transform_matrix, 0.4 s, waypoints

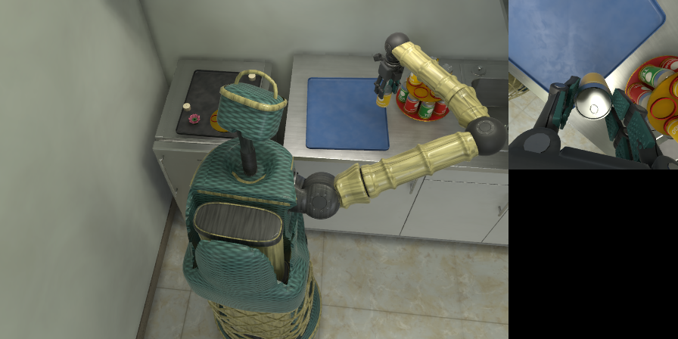R 646 -412 207, -1 1 -100, 57 -82 -1, 50. Base. Camera -691 -262 1602, 52 18 -83, 21 -98 -8
matrix: 0.818 0.575 -0.007 0.646 0.575 -0.818 0.010 -0.412 0.000 -0.012 -1.000 0.207; gripper: 0.050
base: 0.000 0.000 0.000

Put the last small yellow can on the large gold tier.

matrix: 0.557 0.830 -0.001 0.729 0.830 -0.557 -0.002 -0.550 -0.002 0.000 -1.000 0.247; gripper: 0.041
